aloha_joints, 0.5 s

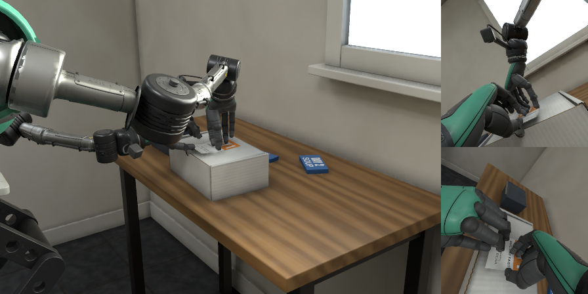R joints 72 19 -68 67 75 -65 -25, 587 -6 885, -1 -11 -99, 40 91 -11, 30, tips 15 24 124, 21 68 125, 4 70 125, -12 70 122, -28 72 109. L joints 29 27 -65 106 -60 -63 95, 530 15 898, 82 -7 -57, -57 -7 -82, 16, tips 15 -31 125, 21 -62 126, 4 -63 125, -13 -63 122, -28 -64 109. Torso joints 265. Base. Camera -55 -1026 1298, 51 79 -33, 84 -55 -2
[0.499, 0.464, -1.134, 1.853, -1.045, -1.107, 1.655, 0.17, 0.015, -0.031, 0.125, 0.021, -0.062, 0.126, 0.004, -0.063, 0.125, -0.013, -0.063, 0.122, -0.028, -0.064, 0.109, 1.263, 0.330, -1.184, 1.177, 1.311, -1.134, -0.444, 0.31, 0.015, 0.024, 0.124, 0.021, 0.068, 0.125, 0.004, 0.070, 0.125, -0.012, 0.070, 0.122, -0.028, 0.072, 0.109, 0.265, 0.000, 0.000, 0.000]

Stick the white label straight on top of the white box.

[0.476, 0.479, -1.138, 1.889, -1.057, -1.123, 1.647, 0.17, 0.016, -0.032, 0.124, 0.021, -0.062, 0.126, 0.004, -0.063, 0.125, -0.013, -0.063, 0.122, -0.028, -0.064, 0.109, 1.259, 0.319, -1.194, 1.154, 1.309, -1.137, -0.453, 0.36, 0.015, 0.024, 0.124, 0.021, 0.077, 0.127, 0.005, 0.071, 0.126, -0.012, 0.070, 0.122, -0.028, 0.073, 0.109, 0.265, 0.000, 0.000, 0.000]
